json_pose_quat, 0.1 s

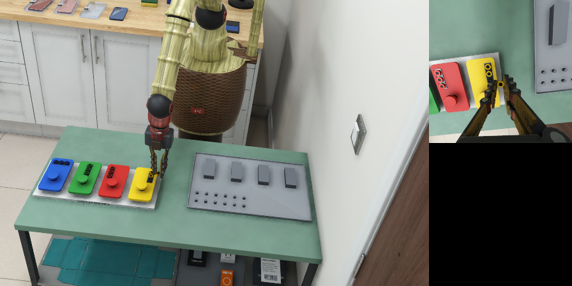R 633 -68 94, 0 1 -100, 0 100 1, 15. Base. Camera 1852 208 1220, -78 -6 -62, -14 99 9
{"arm": {"position": [0.633, -0.068, 0.094], "rotation": [0.001, 0.001, 1.000, 0.003], "gripper": 0.015}, "base": [0.000, 0.000, 0.000]}

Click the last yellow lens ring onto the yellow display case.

{"arm": {"position": [0.637, -0.096, 0.077], "rotation": [0.000, 0.049, 0.999, -0.001], "gripper": 0.000}}
